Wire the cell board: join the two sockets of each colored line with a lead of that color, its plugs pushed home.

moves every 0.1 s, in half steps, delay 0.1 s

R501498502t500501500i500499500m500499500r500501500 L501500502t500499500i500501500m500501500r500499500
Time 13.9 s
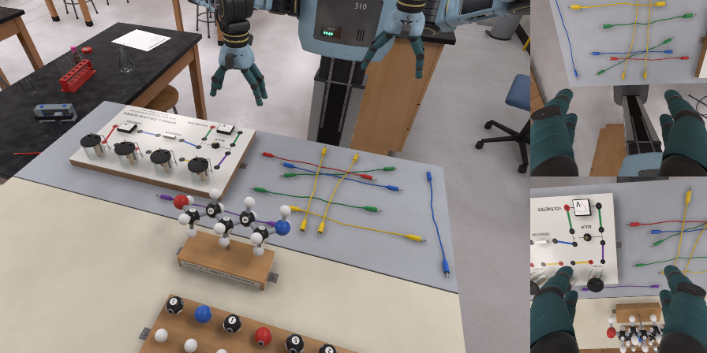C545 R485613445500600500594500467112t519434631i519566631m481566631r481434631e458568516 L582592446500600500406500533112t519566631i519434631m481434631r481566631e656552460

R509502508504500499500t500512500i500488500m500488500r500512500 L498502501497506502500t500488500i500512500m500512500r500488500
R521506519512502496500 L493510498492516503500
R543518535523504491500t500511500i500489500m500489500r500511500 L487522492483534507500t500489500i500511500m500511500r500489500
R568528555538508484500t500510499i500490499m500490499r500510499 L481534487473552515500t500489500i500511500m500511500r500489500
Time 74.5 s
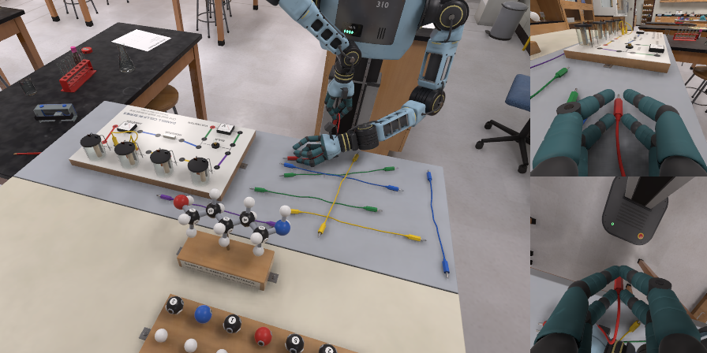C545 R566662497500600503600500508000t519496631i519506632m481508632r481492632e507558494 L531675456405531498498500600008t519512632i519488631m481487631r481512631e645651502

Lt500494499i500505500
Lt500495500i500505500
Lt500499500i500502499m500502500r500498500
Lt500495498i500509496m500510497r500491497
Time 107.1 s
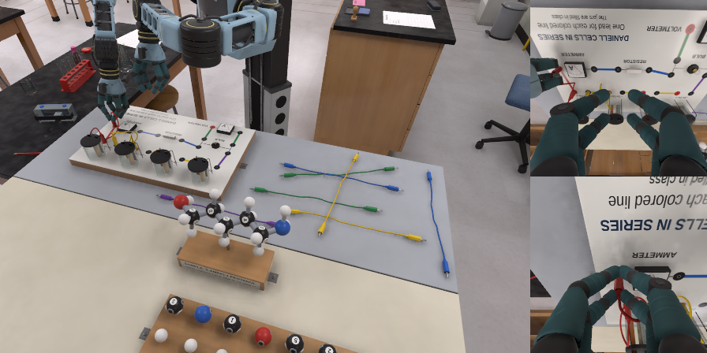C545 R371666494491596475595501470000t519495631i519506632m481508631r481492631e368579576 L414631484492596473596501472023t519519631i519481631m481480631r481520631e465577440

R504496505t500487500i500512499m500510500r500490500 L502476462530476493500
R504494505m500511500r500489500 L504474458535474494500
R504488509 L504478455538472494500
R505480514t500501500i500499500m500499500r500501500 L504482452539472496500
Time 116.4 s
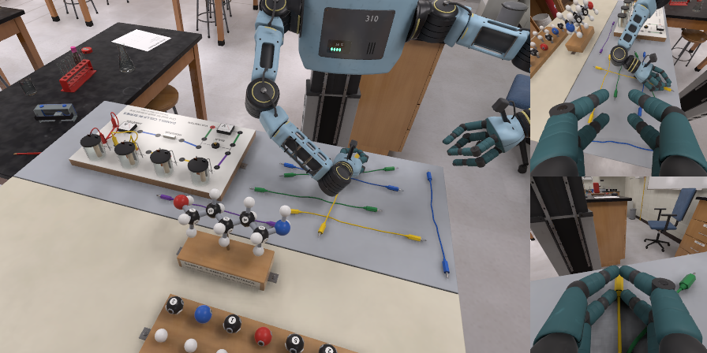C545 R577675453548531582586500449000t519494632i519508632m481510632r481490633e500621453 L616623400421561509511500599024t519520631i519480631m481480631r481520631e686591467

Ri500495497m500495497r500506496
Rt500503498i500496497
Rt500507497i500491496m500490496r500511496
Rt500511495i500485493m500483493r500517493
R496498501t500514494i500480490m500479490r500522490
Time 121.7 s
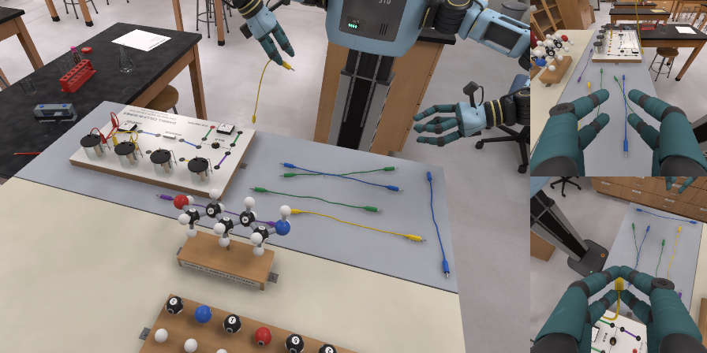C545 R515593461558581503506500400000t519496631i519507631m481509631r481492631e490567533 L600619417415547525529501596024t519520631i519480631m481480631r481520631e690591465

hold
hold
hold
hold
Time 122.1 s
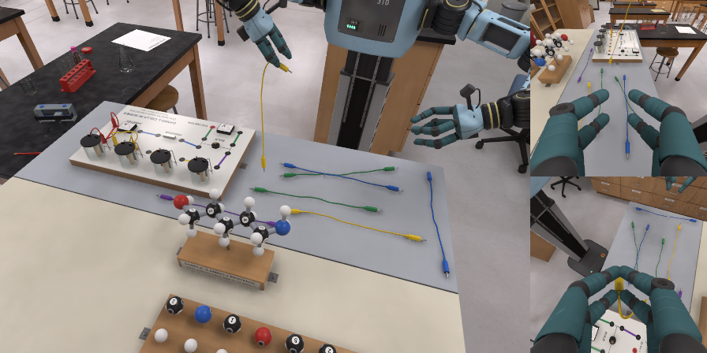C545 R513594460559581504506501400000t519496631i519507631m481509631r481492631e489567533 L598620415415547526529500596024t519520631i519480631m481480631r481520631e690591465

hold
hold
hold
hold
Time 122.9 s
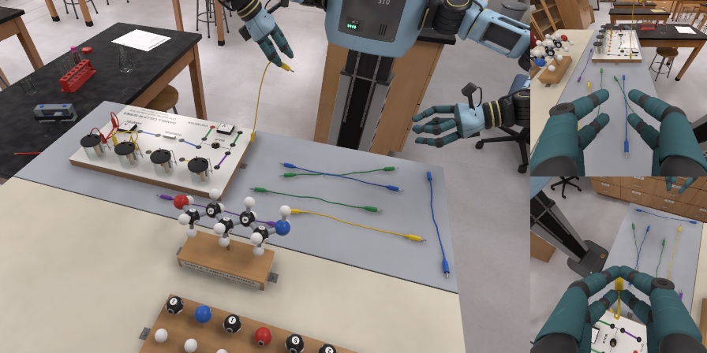C545 R514595461560580504506500400000t519496631i519507631m481509631r481492631e489568533 L599619416415547525529500596024t519520631i519480631m481480631r481520631e690591465

R544592502501500474500 L512516493
R561598505501502474500e484558509 L515516494
R579596506501502477500e487558509 L517516493
R593592508500502480500e494554505 L520516493e493522498
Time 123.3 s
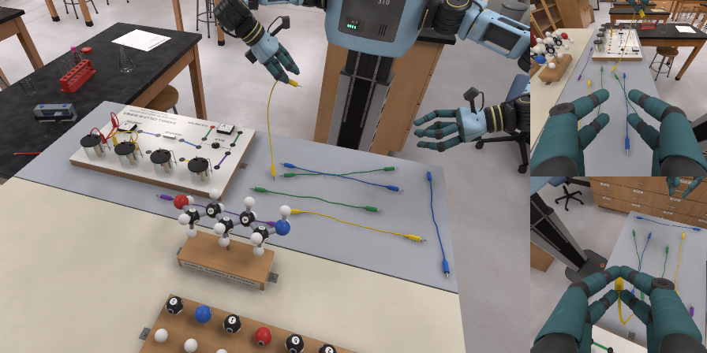C545 R521608460569572504506501400000t519496631i519507631m481509631r481492631e486577534 L601622415415547526529500596024t519520631i519480631m481480631r481520631e690592465

R603588509500500483500e499554498 L518516494e492532499
R608588508500500483500e505554494 L520520493e493538500
R609586507500500483500 L520518493e493534500
R610588508501502484500 L522518493e494530502
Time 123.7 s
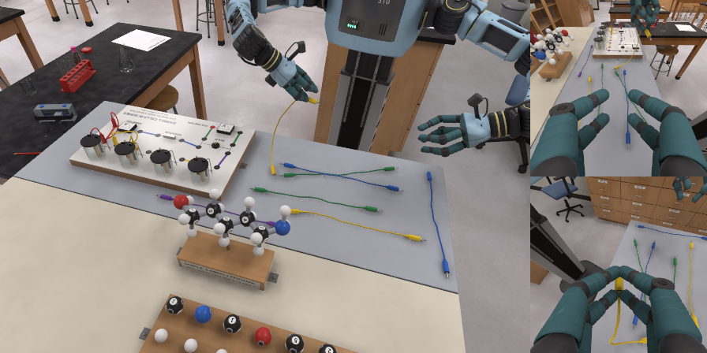C545 R536623461576565504506500400000t519496631i519507631m481509631r481492631e485586535 L604625413415547526529500596024t519520631i519480631m481480631r481520631e690595465

R612588510501500484500 L521518495e492534503
R610592511499500486500 L522518496e492538506
R609594509499500486500 L522518496e491532502
R606596509499502488500 L522516496e491534504
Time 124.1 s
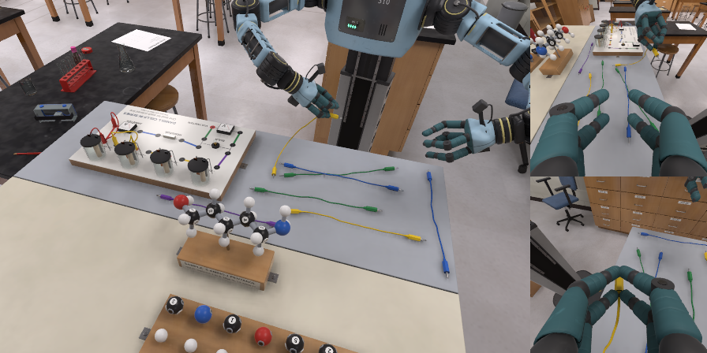C545 R554637462581558505506501400000t519496631i519507631m481509631r481492631e488594532 L607628412415547525529500596024t519520631i519480631m481480631r481520631e689600466

R606596509499502488500 L516512498
R606592509500502490500 L513508501502500499500
R606580509500500490500
R603566509
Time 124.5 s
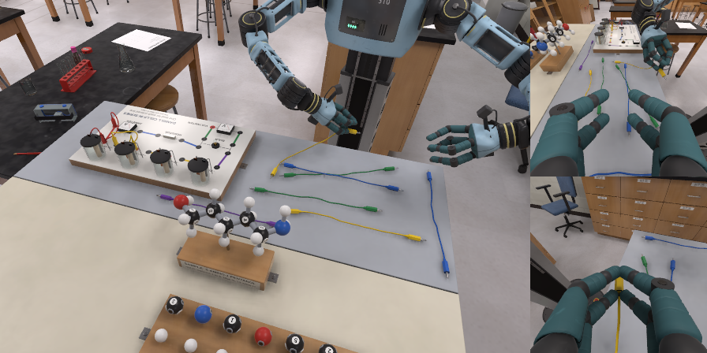C545 R571652463585553505505500400000t519496631i519507631m481509631r481492631e494604529 L610630411415547526529500596024t519520631i519480631m481480631r481520631e688604467

R598550508
R590536508
R575524507e538512477
R555514507
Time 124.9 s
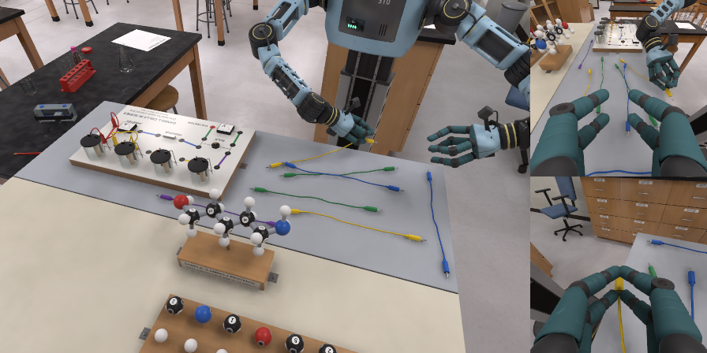C545 R587661463586550505506501400000t519496631i519507631m481509631r481492631e502611525 L611631411416547526529499596024t519520631i519480631m481480631r481520631e688604467

R532506503499502498500
R515502504
hold
hold
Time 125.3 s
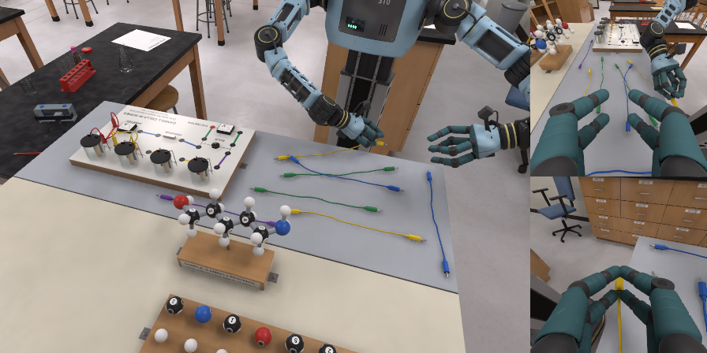C545 R594663464587550505505500400000t519496631i519507631m481509631r481492631e506612523 L611631411416547526529499596024t519520631i519480631m481480631r481520631e688604467

hold
hold
R493490510500500503500
R484480519
R470464534499500506500
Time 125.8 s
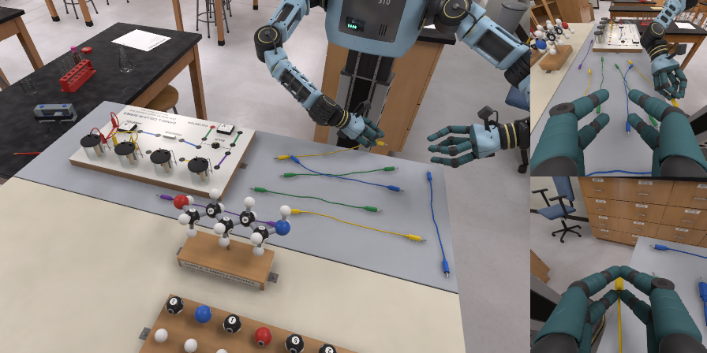C545 R594663464587550504505500400000t519496631i519507631m481509631r481492631e505612523 L611631411416547526529499596024t519520631i519480631m481480631r481520631e688604467

R457450549499500508500
R447436559499498513500
R440430567499498513500e429432542
R437426569501498514500
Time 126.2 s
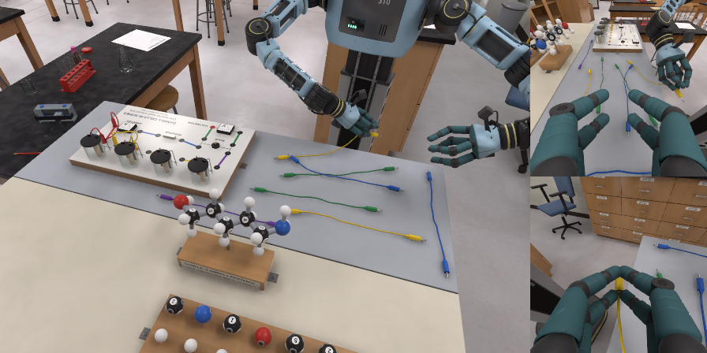C545 R588656470584554504504500400000t519496631i519507631m481509631r481492631e497606527 L611630411415547526529499596024t519520631i519480631m481480631r481520631e688604467

R438426571501498514500
R442426573501498514500
R452432573499498513500
R475444571499500513500
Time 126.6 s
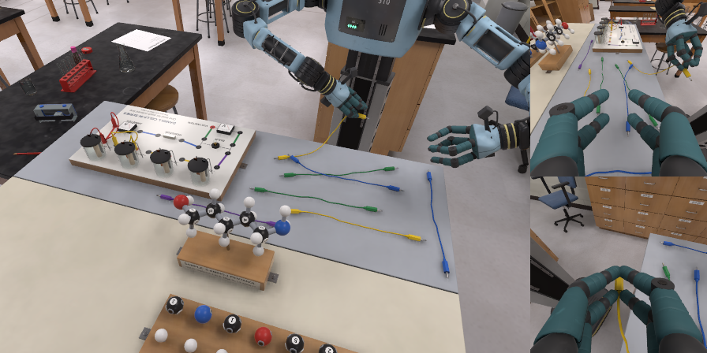C545 R578645480580560504505500400000t519496631i519507631m481509631r481492631e486595536 L611630411415547526529499596024t519520631i519480631m481480631r481520631e688604467

R504458566499500513500
R536476563501498514500e498454497
R558488559501496514500
R559500556500486517500 L500500503
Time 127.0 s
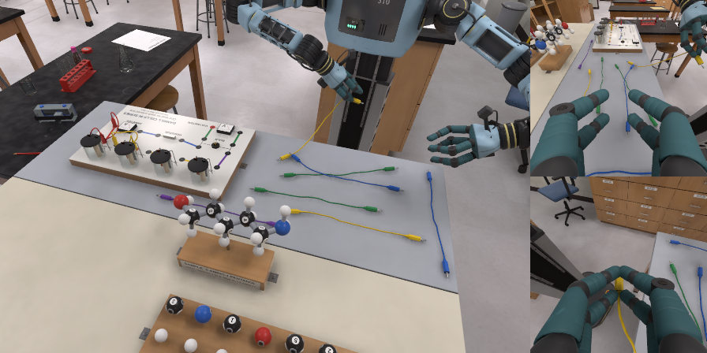C545 R577638491575566503504499400000t519496631i519507631m481509631r481492631e481587542 L611630411416547526529499596024t519520631i519480631m481480631r481520631e688604467

R545508554498472521500 L496500505
R514520549496452528500 L479504515498496501500
R483528545492436533500 L458510531500490503500
R461534541486422535500e537478456 L428520553501484504500
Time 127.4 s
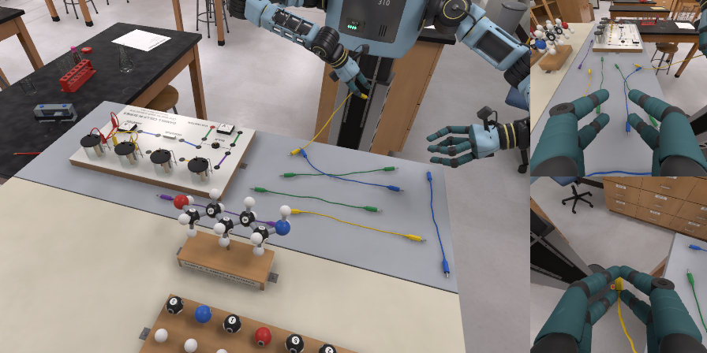C545 R584639499566574511517500401000t519496631i519507631m481509631r481492631e485582535 L610631411415547526529500596024t519520631i519480631m481480631r481520631e689605467

R448538544482414536500e532476462 L403528574502478506500
R438542543479410535500 L382534589502472509500
R430544547475406533500 L371540598502468509500
R423548547473406527500 L364542602500468510500
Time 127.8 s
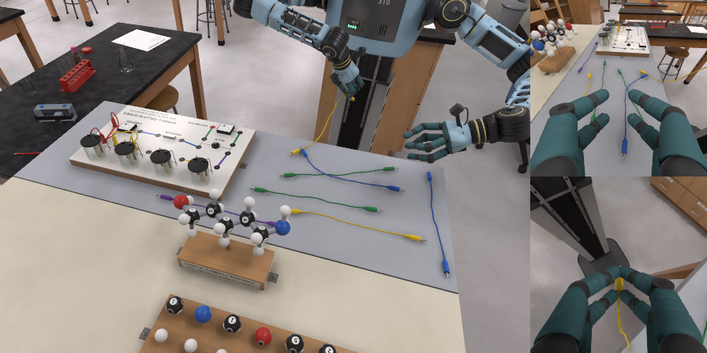C545 R577645506542587528557499418000t519496631i519507631m481509631r481492631e490579529 L596635420412545517519500598024t519520631i519480631m481480631r481520631e692604471

R420546546472406523500 L366540601500468510500
R422542540473414517500e496486511 L376534594500470510500
R430536534475422513500 L390528586500474510500
R437530526477430509500 L399524579500478510500
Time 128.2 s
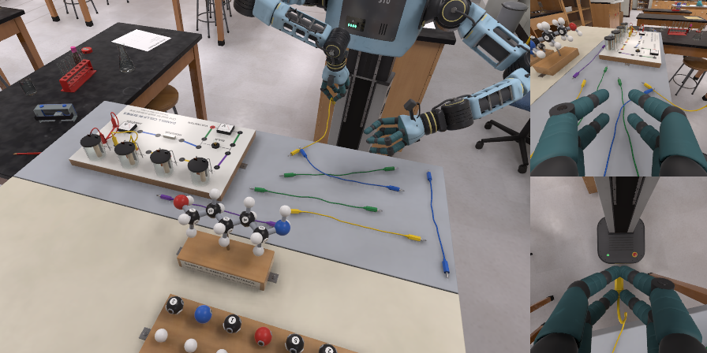C545 R564653513515595528590499456000t519496631i519507631m481509631r481492631e490577529 L576642434409541501501500600024t519520631i519480631m481480631r481520631e691608472

R441526518480434507500 L402520580498480511500
R441522511482434503500 L402520580498480511500e436608527
R440520502484434502500 L401522578498480511500e422644563
R432518498484424499500 L395528577499474508500e399666602
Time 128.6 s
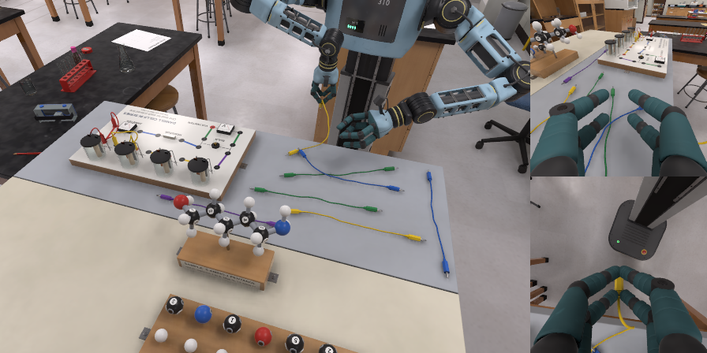C545 R554657515502598520600500493000t519496631i519507631m481509631r481492631e488576533 L560647446408537490490500599024t519520631i519480631m481480631r481520631e684617470

R425518493483418497500 L388536577499470508500e374668640
R427516489485420496500 L395548573498470507500e367648670
R437514489486430498500 L412558562499472506500e370616698
R457510492490450497500 L442572543e399574676
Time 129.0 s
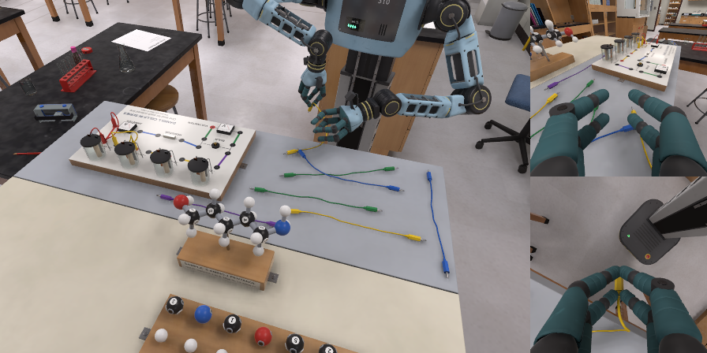C545 R543660514497599511594499534000t519496631i519507631m481509631r481492631e482575541 L542652458408532478477500597024t519520631i519480631m481480631r481520631e667643488

R475506496494470499500 L469580525500488500500e433540631
L489572513e462516580
R499500498498494501500 L499556506e482506543
L501534502
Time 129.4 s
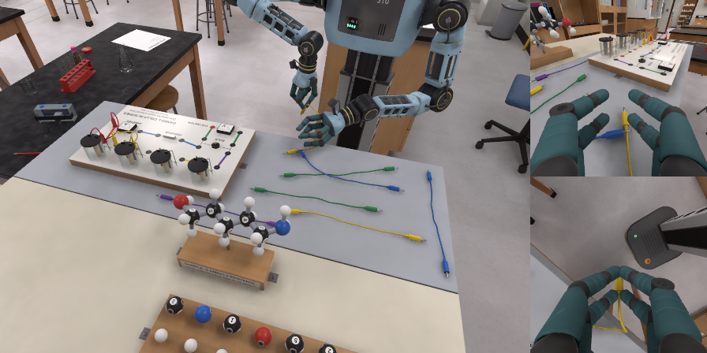C545 R537662513497600506584500554000t519496631i519507631m481509631r481492631e480575546 L535663463409531471469500595024t519520631i519480631m481480631r481520631e654652511

hold
L501506502
hold
hold
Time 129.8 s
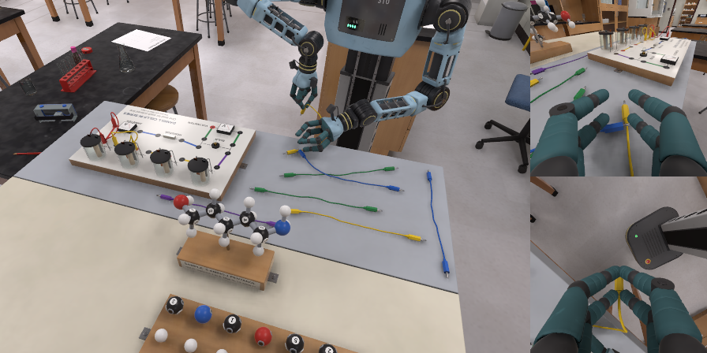C545 R537662513496600506584500555000t519496631i519507631m481509631r481492631e480575546 L535667463410531470469500595024t519520631i519480631m481480631r481520631e653652513

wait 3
R502498499 L502498499
hold
hold
R503500500
hold
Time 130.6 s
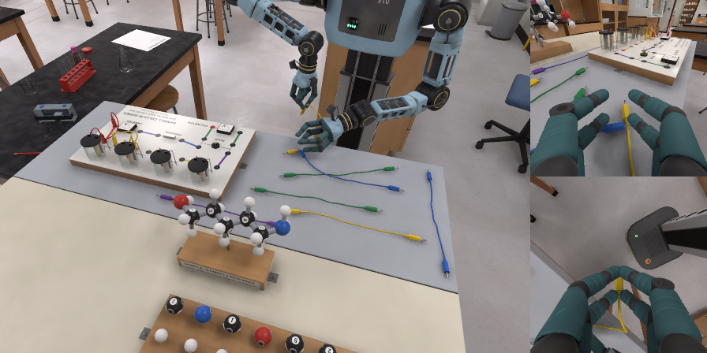C545 R537662512496600506584500555000t519496631i519507631m481509631r481492631e480575545 L535668463410531470469500595024t519520631i519480631m481480631r481520631e653652513

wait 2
L488500501500506497500t500495500i500505500m500505500r500494500e486502491
L471502501502512493500e469502478
L451508501503520488500m500505500e452500456
L441514501505524484500t500496499i500506498m500506498r500494498e445494439
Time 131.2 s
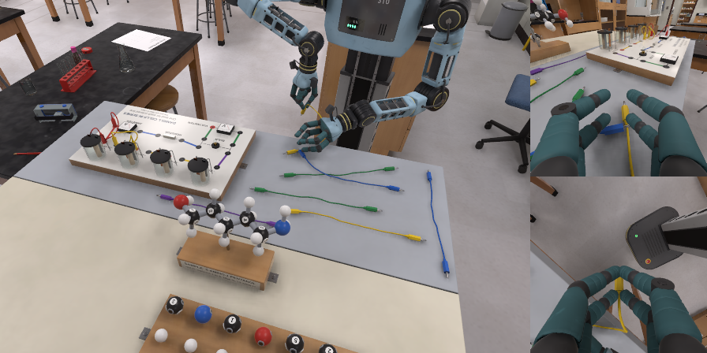C545 R537662512496600505584500555000t519496631i519507631m481509631r481492631e480575545 L533668463409532472471500596017t519516631i519483631m481482631r481517632e652652512

L451522501504520485500t500499500i500501500m500502500r500499500e456492443
L468530501
L487530502
L496524501r500501500
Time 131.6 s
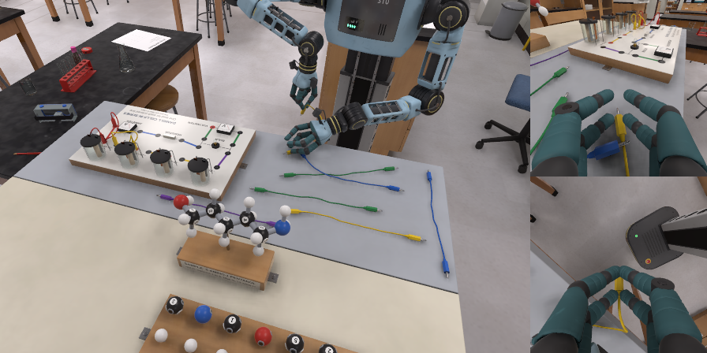C545 R537662512496600506584500555000t519496631i519507631m481509631r481492631e480575545 L525671463410540483481500598012t519514631i519486631m481486631r481514631e645652504

L501516502
L503508500
hold
Lt500495500i500505500m500505500
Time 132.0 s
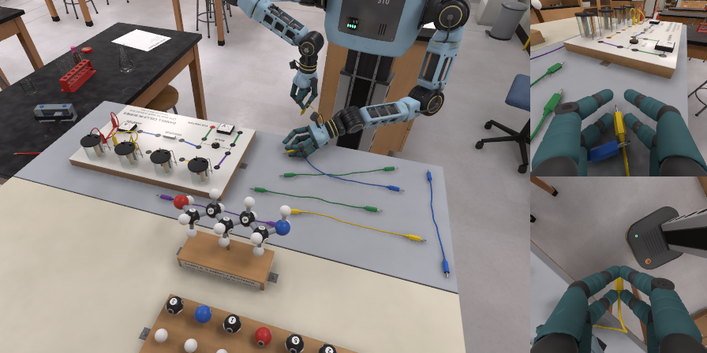C545 R537662512496600505584500555000t519496631i519507631m481509631r481492631e480575545 L524674463410540483482500598013t519514631i519486631m481486631r481515631e644651503

hold
Lt500495500i500505500m500505500
Lt500495500i500505500m500500499
Lt500495500i500505500
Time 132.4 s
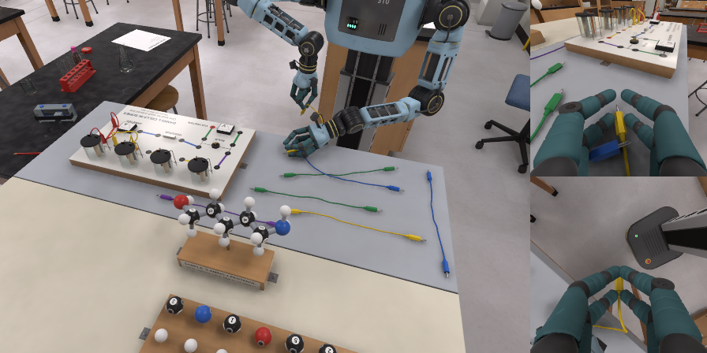C545 R537662512496600505584500555000t519496631i519507631m481509631r481492631e480575545 L524674463410540483482500598004t519510631i519490631m481488632r481516631e644651503

Lt500496500i500505500
R501498502 Lt500498499i500503499m500506499r500495499
R500498507 L500500507t500498498i500504497m500508498r500494498
R498498514 L496500515
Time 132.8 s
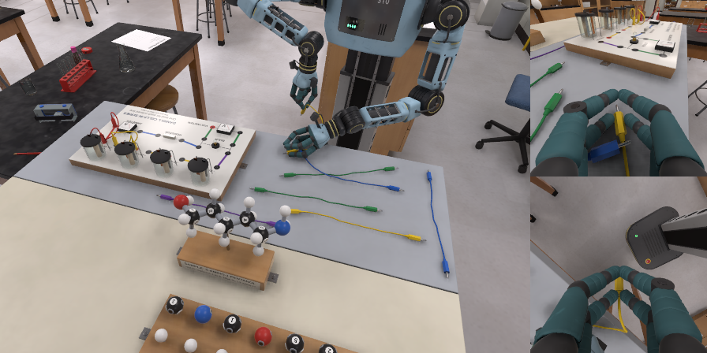C545 R537662512496600505584500555000t519496631i519507631m481509631r481492631e480575545 L524674463410540483482500598000t519506632i519493632m481487631r481515631e644651503

R494500519 L491500529t500497499i500505498m500508498r500494498
R494500522 L487500539t500497499
R494498522 L484500549
R494498522 L484500552
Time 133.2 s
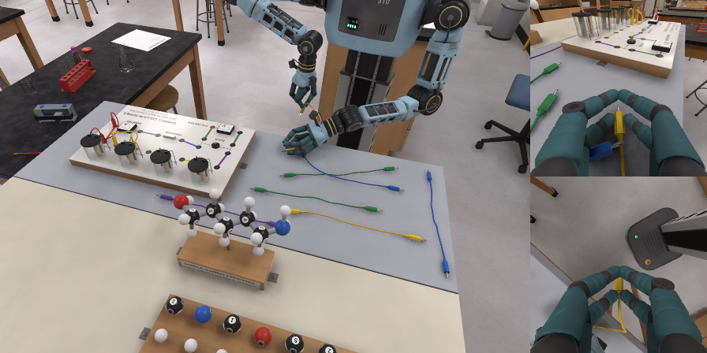C545 R536662515496600505584500555000t519496631i519507631m481509631r481492631e479575548 L523674466410540483482500598000t519506631i519493631m481488632r481514631e643652505

R494500522 L486500545
R494500522 L489500536i500504498
Lt500500499i500501499m500505498r500496499
Lt500505500i500496500m500500499r500499500
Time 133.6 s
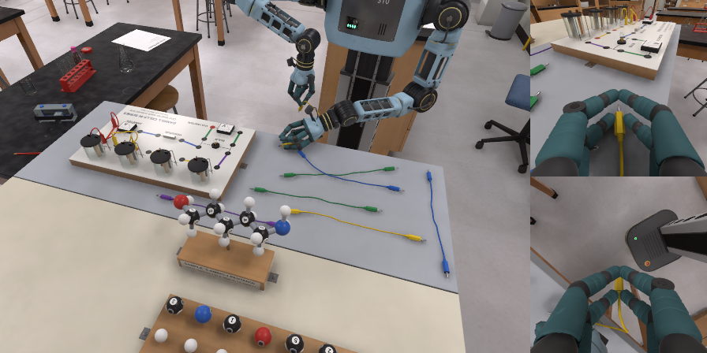C545 R535662518496600505584500555000t519496631i519507631m481509631r481492631e478575551 L521674473410540483482501598000t519506631i519493631m481488632r481514631e641652511

R501498504 Lt500508500i500492500m500497499r500501500
Lt500508500m500497499
Lr500501500
Lt500506500i500493500m500494499r500505500
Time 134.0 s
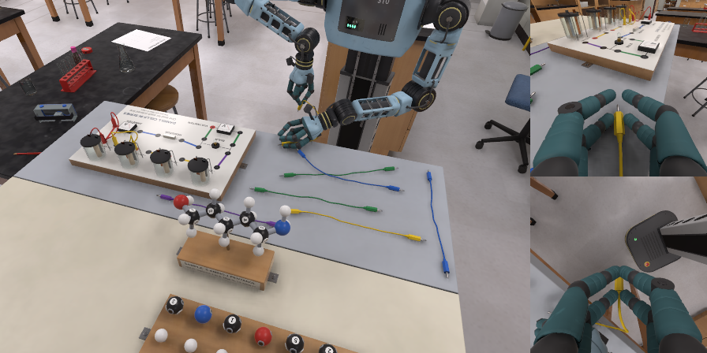C545 R535662519496600505584500555000t519496631i519507631m481509631r481492631e477575552 L520674474410540483482500598009t519513631i519488631m481486631r481514631e641652512

L503492500t500505500i500494500m500492499r500507500
L506482501m500492500r500508500
L518468504498498507500m500497500
L532462509498494514500m500500501r500501500
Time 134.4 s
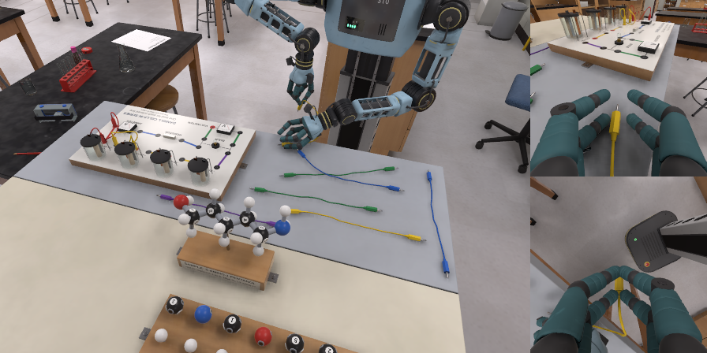C545 R534662519496600506584500555000t519496631i519507631m481509631r481492631e477575552 L520674474410541484482500598022t519519631i519481631m481479630r481520631e641652512

L538466512497492517500r500499500
L538474512497492517500e535500541
L528484507497494512500m500501500
Lr500499500
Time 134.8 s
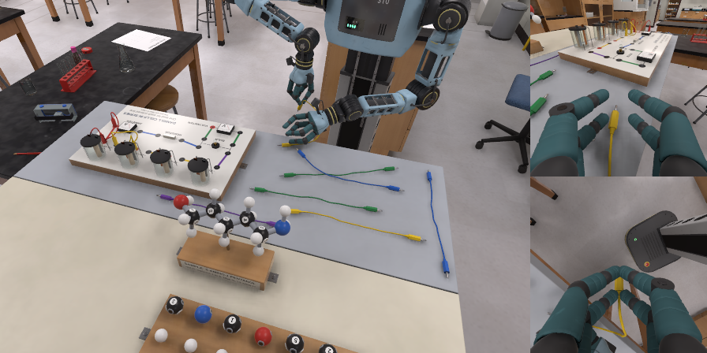C545 R535662519496600505584500555000t519496631i519507631m481509631r481492631e477575552 L525668476408534480479500598023t519520631i519480631m481479631r481521631e646653516

hold
L504498502
hold
hold
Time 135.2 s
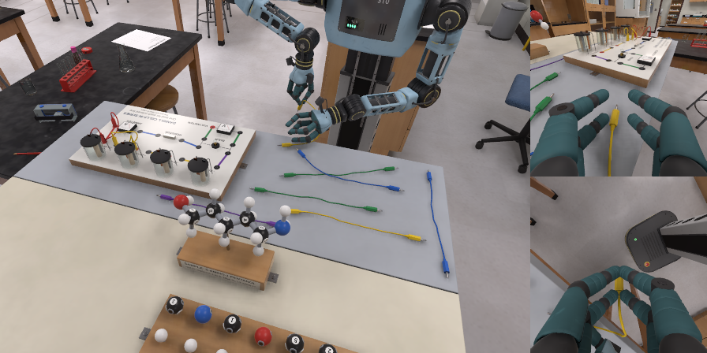C545 R534662519496600506584500555000t519496631i519507631m481509631r481492631e477575552 L527667476407531478477500597023t519520631i519480631m481479631r481520631e648653519

L502508496500502500500t500496500i500505500m500505500r500496500
L503518490500504500500
L503532488m500505500r500496500
R503500500 L503536490500504500500t500499500m500502499
